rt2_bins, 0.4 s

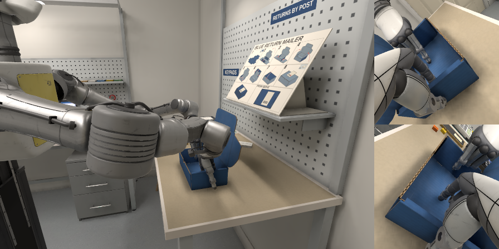R 662 -103 19, 10 -5 -99, 1 100 -5, 67, tips 9 -6 134, 16 108 136, 7 47 80, -11 43 71. L 660 77 35, 10 0 -100, 3 100 1, 5, tips 16 -37 134, 17 -68 134, 7 -48 62, -12 -46 60. Base. Camera 453 -728 425, 20 94 -28, 98 -21 -2

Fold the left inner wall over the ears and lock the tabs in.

0 128 128 128 128 128 128 126 128 128 128 128 128 128 128 128 128 128 128 128 128 127 128 128 128 128 255 128 130 129 128 125 128 128 128 128 128 128 128 128 128 128
